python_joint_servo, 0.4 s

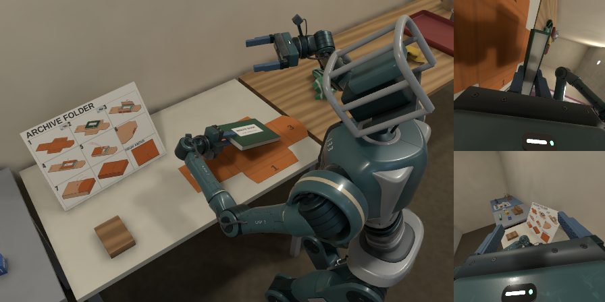R joints 68 37 -27 131 -122 67 28, 444 -67 471, 71 70 -7, 71 -70 10, 110. L joints 46 5 -26 64 -89 88 17, 517 -45 117, -22 -91 -34, -8 -33 94, 22. Torso joints 340. Base. Camera -117 800 1098, 44 -56 -70, -81 -59 -3
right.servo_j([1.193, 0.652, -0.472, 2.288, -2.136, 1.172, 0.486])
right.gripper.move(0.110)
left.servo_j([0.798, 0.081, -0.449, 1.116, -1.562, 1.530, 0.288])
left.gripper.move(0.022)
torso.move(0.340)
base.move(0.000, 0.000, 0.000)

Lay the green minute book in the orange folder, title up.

right.servo_j([1.193, 0.652, -0.472, 2.289, -2.136, 1.172, 0.486])
left.servo_j([0.867, -0.016, -0.506, 0.898, -1.557, 1.536, 0.144])
left.gripper.move(0.000)
